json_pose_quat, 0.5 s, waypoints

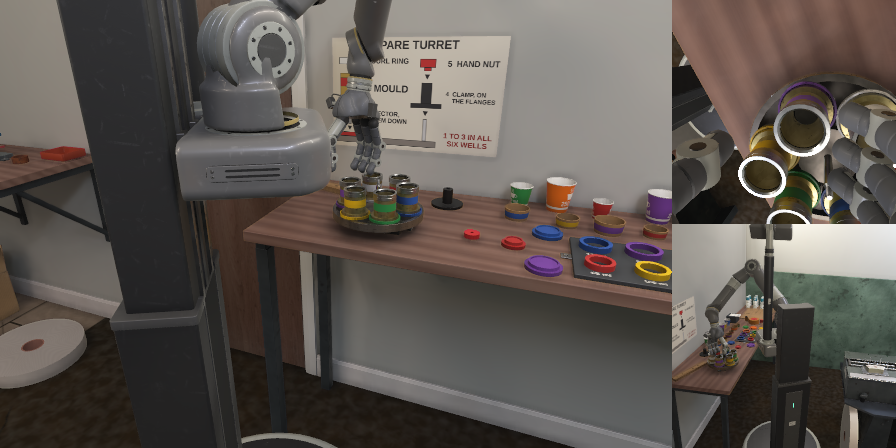R 243 409 156, -16 -11 -98, 81 55 -19, 79, tips 0 -53 176, 30 51 178, 0 50 178, -30 50 178. Base. Camera 115 -693 458, 8 92 -39, 100 -9 -1
{"arm": {"position": [0.243, 0.409, 0.156], "rotation": [0.047, -0.466, -0.880, 0.085], "gripper": 0.079, "thumb": [0.000, -0.053, 0.176], "index": [0.030, 0.051, 0.178], "middle": [0.000, 0.050, 0.178], "ring": [-0.030, 0.050, 0.178]}, "base": [0.000, 0.000, 0.000]}

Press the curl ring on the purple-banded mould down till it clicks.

{"arm": {"position": [0.210, 0.388, 0.136], "gripper": 0.080, "thumb": [0.000, -0.053, 0.175], "index": [0.030, 0.051, 0.179], "ring": [-0.030, 0.051, 0.179]}}
